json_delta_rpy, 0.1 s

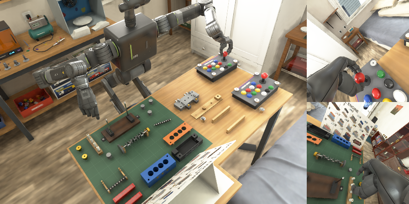R 370 -459 993, 0 0 -100, 95 -30 0, 19, tips 14 23 124, 15 71 126, 6 43 74, -10 41 66, -22 39 60. L 405 440 900, -1 0 -100, -18 -98 0, 28, tips 15 -25 124, 24 -68 125, 6 -68 125, -10 -40 63, -21 -39 57. Base. Camera 1123 -638 1735, -59 39 -70, 63 77 -10

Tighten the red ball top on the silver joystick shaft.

{"right": {"position": {"x": 0.3, "y": -0.1, "z": -0.2}, "grip": 0.19}, "left": {"rotation": {"roll": -0.2, "pitch": 0.1, "yaw": -10.3}, "grip": 0.14, "middle": {"middle_x": 0.0, "middle_y": 1.0, "middle_z": 0.3}}}
